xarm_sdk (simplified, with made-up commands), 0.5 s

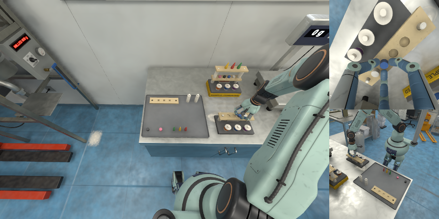R 432 -280 96, 0 0 -100, 98 19 0, 25, tips 0 -20 147, 18 10 147, -18 10 146. Base. Camera 40 212 781, 52 2 -86, 3 -100 0
arm.set_servo_cartesian([432.4, -279.9, 95.9, -180.0, 0.2, 101.2])
arm.set_gripper_position(147)
arm.move_thumb(0.0, -19.7, 146.6)
arm.move_index(17.6, 10.1, 146.7)
arm.move_middle(-18.2, 10.4, 146.4)
base.move(0.0, 0.0, 0.0)

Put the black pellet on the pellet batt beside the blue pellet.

arm.set_servo_cartesian([420.0, -192.9, 122.2, -180.0, 0.2, 101.2])
arm.set_gripper_position(187)
arm.move_thumb(0.0, -23.7, 146.6)
arm.move_index(20.6, 11.6, 146.9)
arm.move_middle(-20.2, 11.9, 146.6)
